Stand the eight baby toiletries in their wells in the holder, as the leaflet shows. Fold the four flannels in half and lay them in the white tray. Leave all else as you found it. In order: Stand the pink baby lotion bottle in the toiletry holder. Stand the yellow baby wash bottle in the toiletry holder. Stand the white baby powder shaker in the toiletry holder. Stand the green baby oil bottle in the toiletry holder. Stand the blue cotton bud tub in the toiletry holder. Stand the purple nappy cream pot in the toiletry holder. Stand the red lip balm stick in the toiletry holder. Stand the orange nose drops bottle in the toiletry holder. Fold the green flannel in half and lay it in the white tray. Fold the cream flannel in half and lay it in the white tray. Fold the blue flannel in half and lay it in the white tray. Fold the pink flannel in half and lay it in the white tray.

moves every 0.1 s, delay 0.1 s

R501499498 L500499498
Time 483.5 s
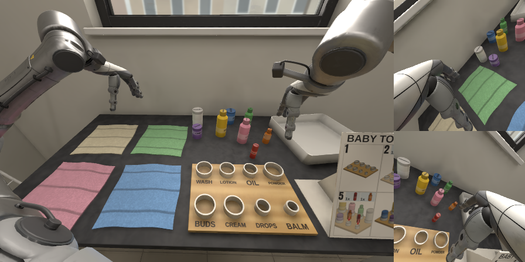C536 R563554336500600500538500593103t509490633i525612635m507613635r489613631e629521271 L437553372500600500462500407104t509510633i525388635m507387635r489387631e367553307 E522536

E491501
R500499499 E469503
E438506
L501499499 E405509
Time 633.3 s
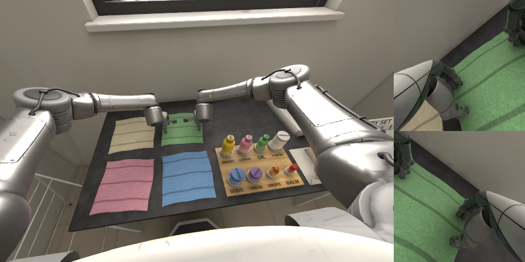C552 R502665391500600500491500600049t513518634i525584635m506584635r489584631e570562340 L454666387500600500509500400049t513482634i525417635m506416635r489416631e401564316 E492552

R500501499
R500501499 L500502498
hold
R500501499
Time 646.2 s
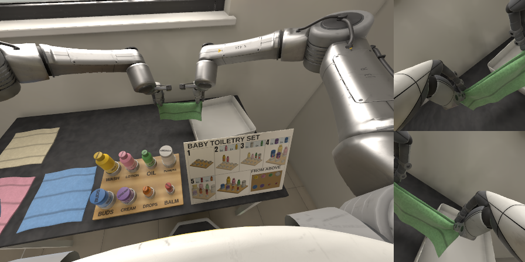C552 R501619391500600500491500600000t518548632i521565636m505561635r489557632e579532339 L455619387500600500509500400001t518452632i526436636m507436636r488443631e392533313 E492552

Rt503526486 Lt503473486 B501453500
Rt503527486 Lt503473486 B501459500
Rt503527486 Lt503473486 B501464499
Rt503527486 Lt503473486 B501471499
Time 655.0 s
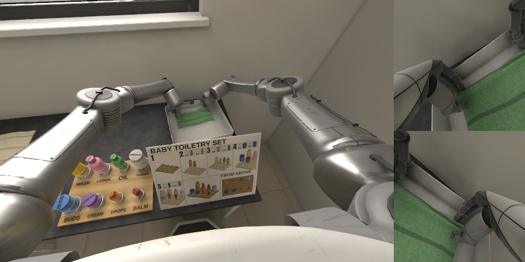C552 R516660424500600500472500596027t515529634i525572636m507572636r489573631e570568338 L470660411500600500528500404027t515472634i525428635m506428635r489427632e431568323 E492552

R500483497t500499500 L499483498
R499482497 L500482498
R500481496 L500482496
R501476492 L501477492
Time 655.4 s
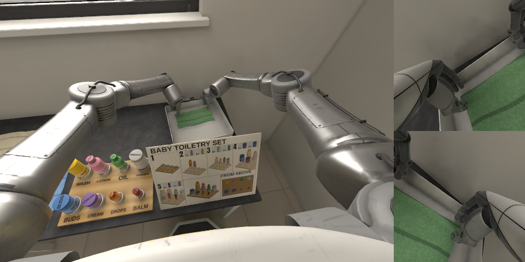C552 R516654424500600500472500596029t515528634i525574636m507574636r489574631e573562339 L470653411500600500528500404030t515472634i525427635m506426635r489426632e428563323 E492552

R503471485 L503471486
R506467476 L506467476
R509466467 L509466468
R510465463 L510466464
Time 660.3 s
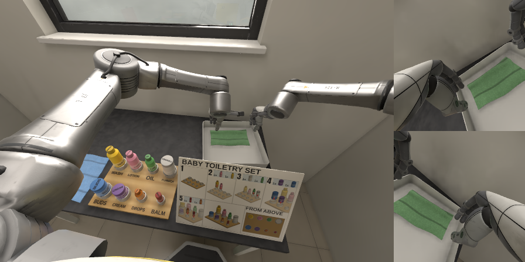C550 R549626393500600500487500599030t515528634i525574636m507574636r489575631e610534317 L501625387500600500513500401030t515472634i525426635m506426635r489426632e428539334 E501550

hold
hold
hold
hold
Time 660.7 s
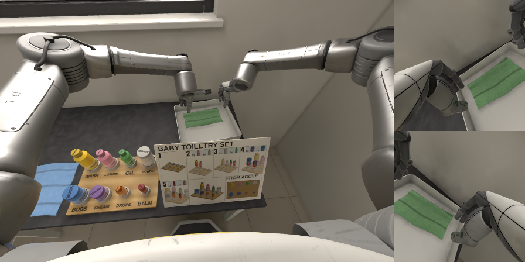C552 R534625397500600500478500598030t515528634i525574636m507574636r489575631e603533326 L488625387500600500522500402030t515472634i525426635m506426635r489426632e420538328 E496552

hold
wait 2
B500503500
B500509501
B501516503
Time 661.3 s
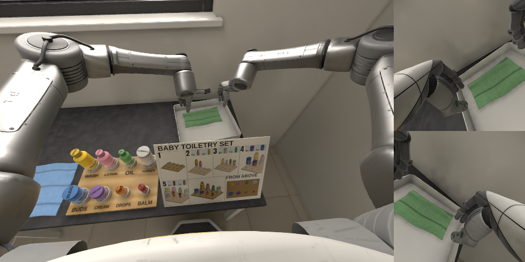C552 R534625397500600500478500598030t515528634i525574636m507574636r489575631e601533326 L487625387500600500522500402030t515472634i525426635m506426635r489426632e419538328 E496552

B501522504
L496499499 B501528505
B501534506
R499498498 B502540507
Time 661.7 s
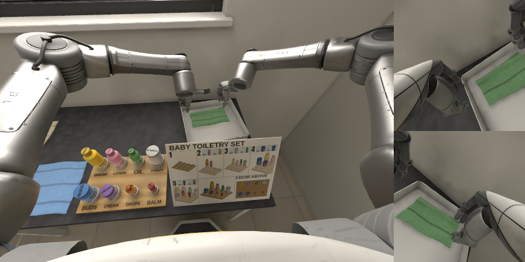C552 R534625397500600500478500598030t515528634i525574636m507574636r489575631e604533326 L487625387500600500522500402030t515472634i525426635m506426635r489426632e421538328 E496552

B502546508
B502551509
B502555509
B502559510
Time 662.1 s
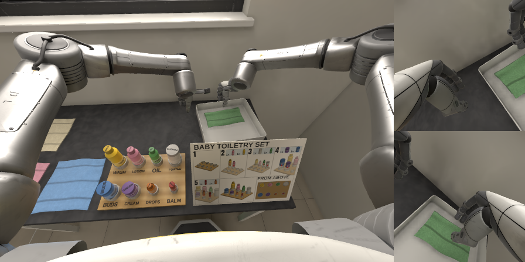C552 R534625397500600500478500598030t515528634i525574636m507574636r489575631e606533326 L487625387500600500522500402030t515472634i525426635m506426635r489426632e423538329 E496552

B502563511
B503565512
B503568512
B503570512
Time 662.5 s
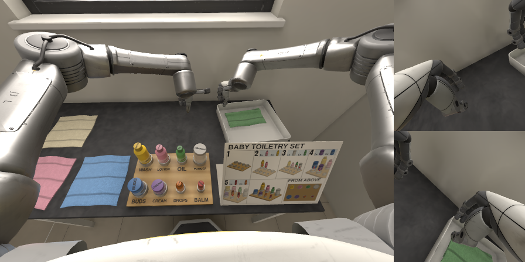C552 R534625397500600500478500598030t515528634i525574636m507574636r489575631e602533327 L488625387500600500522500402030t515472634i525426635m506426635r489426632e419538328 E496552

B502572513
B502573513
B503573513
B503573512
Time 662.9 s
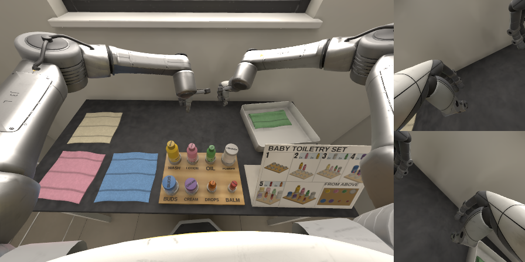C552 R534625397500600500478500598030t515528634i525574636m507574636r489575631e602533327 L488624387500600500522500402030t515472634i525426635m506426635r489426632e420538328 E496552

B502571512
B502570512
B503568512
B503565512
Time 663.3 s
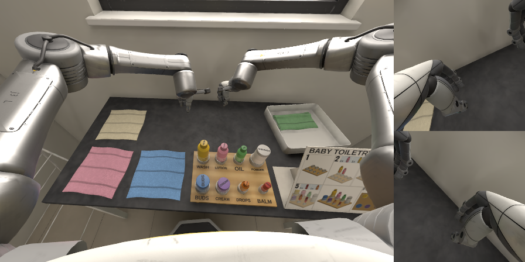C552 R534625397501600500478500598030t515528634i525574636m507574636r489575631e603533326 L488625387500600500522500402030t515472634i525426635m506426635r489426632e420538328 E496552

B502563511
B502559510
B502554509
B502549509
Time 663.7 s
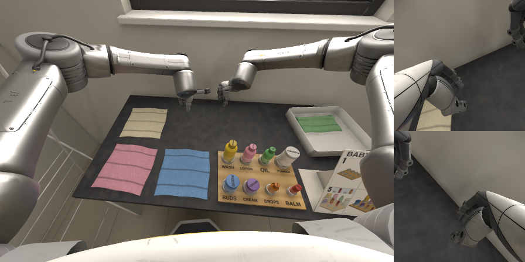C552 R535625397501600500478500598030t515528634i525574636m507574636r489575631e603533326 L488625387500600500522500402030t515472634i525426635m506426635r489426632e421538328 E496552

B502544508
B502539507
B501533506
B501527504
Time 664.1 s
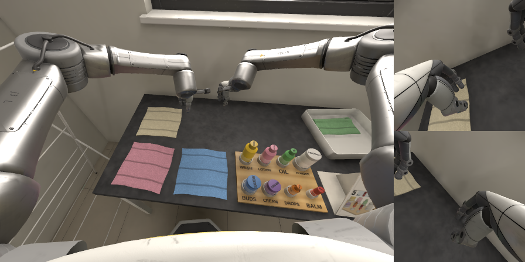C552 R535625397501600500478500598030t515528634i525574636m507574636r489575631e603533326 L488625387500600500522500402030t515472634i525426635m506426635r489426632e421538328 E496552

B501521503
B500515503
B500508502
hold
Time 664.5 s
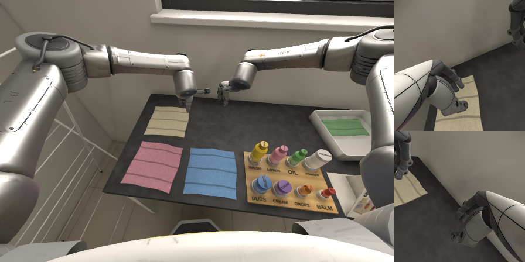C552 R535625397501600500478500598030t515528634i525574636m507574636r489575631e603533327 L488625387500600500522500402030t515472634i525426635m506426635r489426632e421538328 E496552

hold
hold
hold
hold
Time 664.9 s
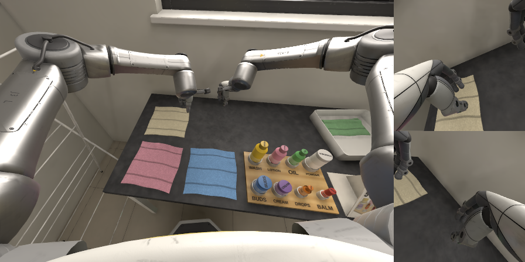C552 R534625397500600500478500598030t515528634i525574636m507574636r489575631e602533326 L488625387500600500522500402030t515472634i525426635m506426635r489426632e420538328 E496552

hold
hold
hold
R495501499500501500500 L495501500500501500500r500499500
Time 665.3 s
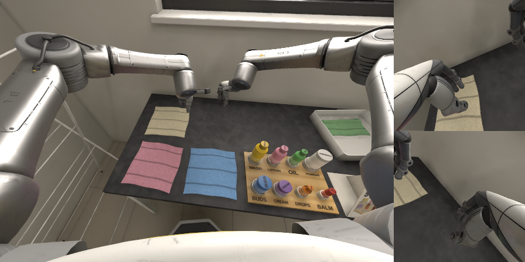C552 R534625397500600500479500598030t515528634i525574636m507574636r489575631e602533326 L488625387500600500521500402030t515472634i525426635m506426635r489426632e420538328 E496552

R490504499500502500500t500499500 L490504502t500501500i500499500m500499500
R484508499500502500500i500501500m500501500r500501500 L484508504500502500500
R480510499500503500500 L479510505500504500500t500501500i500499500r500499500
R475512499500504500500t500498500i500502500m500502500r500502500 L475512506500505500500t500502500i500498500m500498500r500498500
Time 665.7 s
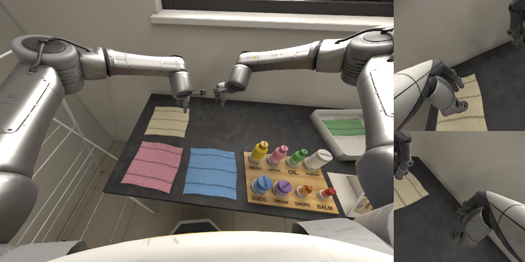C552 R527629397500600499483500598031t515527634i525575636m507575636r489575631e597536329 L481629389500600500517500401032t515473634i525425635m506425635r489425632e415540327 E496552

R473514500501505499500t500499500i500501500m500501500r500501500 L472514507500505499500m500499500
R471515500501505500500t500497500i500503500m500502500r500502500 L472515508501505499500t500503500i500498500m500498500r500498500
R471514500501505500500t500499500i500500499m500500499r500501500 L471515508501505500500t500501500
R472514500500505500500t500497500i500503500m500503500r500503500 L472515508500505500500t500502500i500498500m500497500r500498500
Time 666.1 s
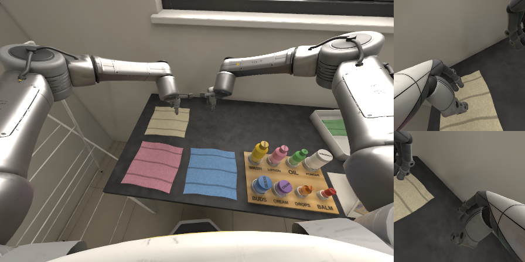C552 R517635398500600500489500599035t514525634i525577636m507576635r489577631e586541334 L470635393500600500510500401036t514475634i525423635m506423635r489422632e407544324 E496552

R473515500500505500500t500499500i500501500m500501500r500501500 L472515508500504500500i500499500m500499500
R473515500501505500500t500497500i500503500m500503500r500503500 L472514508500504500500t500503500i500497500m500498500r500498500
R472515500501505500500t500499500i500501500m500501500r500501500 L472514508500505500500t500501500i500499500m500499500
R472515500501505500500t499497500i500503500m500503500r500503500 L472515508501505500500t500503500i500497500m500497500r500498500
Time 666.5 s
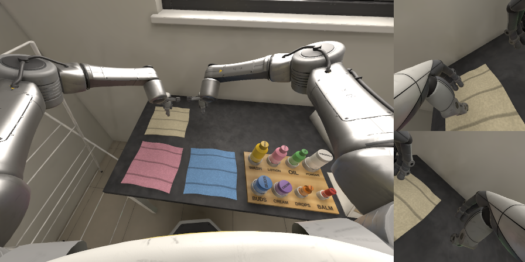C552 R505642398500600500497500600040t514523634i525579636m507579635r489580632e573548337 L458642397500600499503499400040t514477634i525421635m507421635r488420632e401548322 E496552

R472515499501505500500t500499500i500501500m500501500r500501500 L472515508501505499500t500501500i500499500m500499500
R472514499500505500500t499497500i500503500m500503500r500503500 L473514508500505499500t500503500i500497500m500497500r500497499
R473514500500505500500t500499500i500501500m500501500r500501500 L472515507500505500500t500501500i500499500m500499500r500499499
R474515500501505500500t499497500i500503500m500503500r500503500 L473515508501505500500t500503500i500497500m500497500r500497500
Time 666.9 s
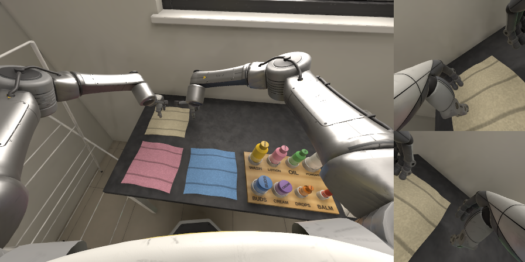C552 R492649399500600499505501600044t514520634i525581636m507581635r489582632e559555338 L446649401500600499495499400045t514480634i525418635m507418635r488418631e396553319 E496552

R474516500501504500500 L474516507501504500500
R476518501501503500500 L476517505501503500500
R480520501 L479519503
R487519500 L486520501
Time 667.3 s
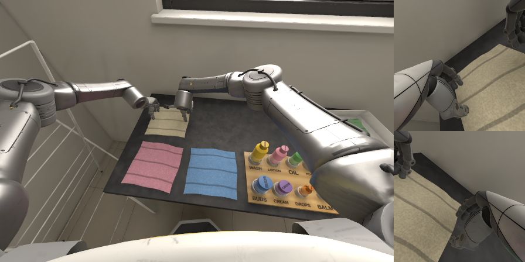C552 R482657400501600499510501600048t513519634i525583636m507583635r489584632e546563336 L435657404500600500490500400049t513481634i525416635m507416635r488416632e394560316 E496552

R494517499 L494518500
R499513499 L499513499
R501508499 L500508498500500500500
R501503499 L501503498
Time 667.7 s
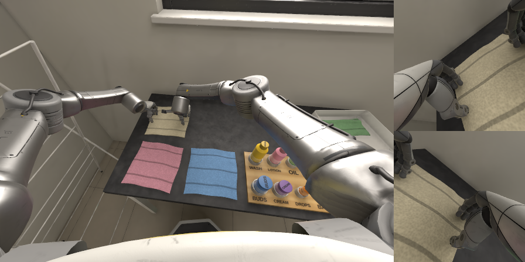C552 R480664400500600500509500600048t513518634i525583636m507583635r489584632e541568334 L432664405500600500490500400049t513481634i525416635m507416635r488416632e394566316 E496552

R501500498
hold
hold
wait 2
R502499499 L502498498
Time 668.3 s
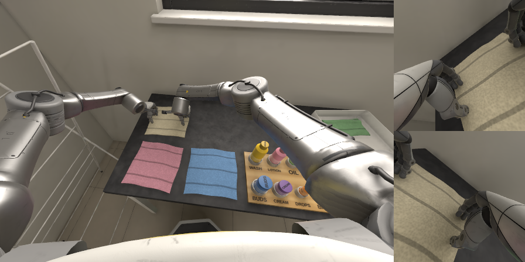C552 R480664400500600500509500600048t513518634i525583636m507583635r489584632e541568334 L433664405500600500490500400049t513481634i525416635m507416635r488416632e395566316 E496552

R503499499 L503498497
hold
L502498498
hold
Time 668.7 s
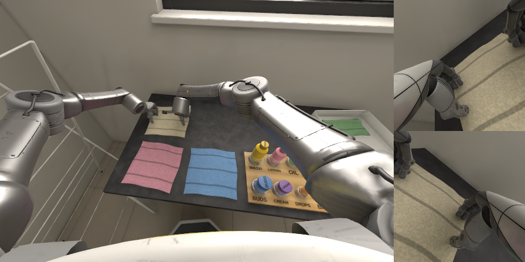C552 R480664400500600500509500600048t513518634i525583636m507583635r489584632e542568334 L433664405500600500490500400049t513481634i525416635m507416635r488416632e395566316 E496552

hold
L502500498
R501501499 L502503498
R501503499 L501505498
R501503498 L501505498
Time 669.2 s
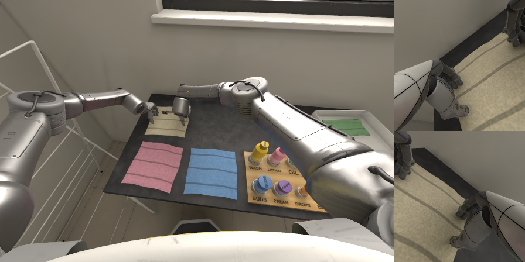C552 R480665400500600500509500600048t513518634i525583636m507583635r489584632e541569334 L433665405500600500490500400049t513482634i525416635m507416635r488416632e395567316 E496552

L501505498
hold
R501500499 L501502497
R501501500
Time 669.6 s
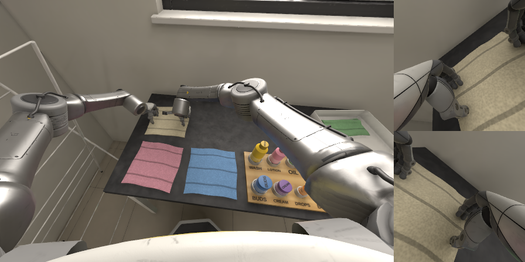C552 R480666401500600500509500600049t513518634i525583636m507583635r489584632e541569334 L433666405500600500490500400049t513482634i525417635m506417635r488416632e396568316 E496552

R501501499
Lm500499501
R501501499
hold
Lm500499501
Rm499501500
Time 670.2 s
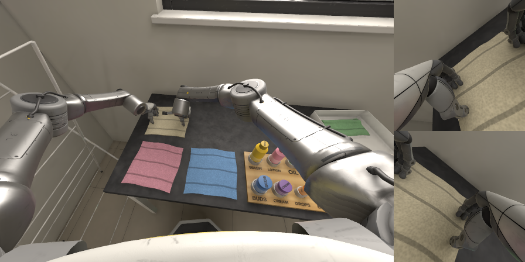C552 R480666401500600500509500600049t513518634i524583636m506583635r489584632e541570334 L433666405500600500490500400049t513482634i525417635m506417635r488416632e396568316 E496552

hold
R501502499
Rt500501500i500499500r500497500 Lt500498499i500501500m500500501r500503500
R502501499t500507499i500497499m500499500r500494500 Lt501492499i500504500m500502500r500506500
Rt501512498i500494499m500497500 L501502498t501487498i499507499m500504499
Rt501516498i500492499m500496500 Lt501485498i499508499m500504499r500504500
R501501498t501520496i499489499m500494499r500498500 Lt501482496i499512498m500507499r500503500
